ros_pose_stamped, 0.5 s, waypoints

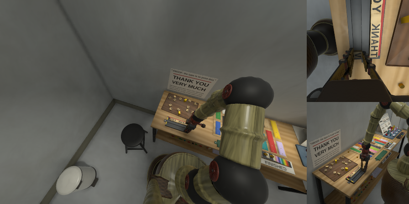R 417 -6 40, 0 0 -100, 100 -7 0, 25. Base. Camera 44 211 956, 53 14 -84, 26 -96 0
pose: {position: {x: 0.4167, y: -0.0057, z: 0.0400}, orientation: {x: -0.732, y: -0.681, z: -0.003, w: 0.001}}
gripper: {position: 0.0251}
base: {forward: 0.0000, left: 0.0000, turn_left: 0.000}

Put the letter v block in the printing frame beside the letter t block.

pose: {position: {x: 0.4167, y: -0.0075, z: 0.0392}, orientation: {x: -0.732, y: -0.681, z: -0.002, w: 0.000}}
gripper: {position: 0.0404}
base: {forward: 0.0002, left: 0.0001, turn_left: 0.000}
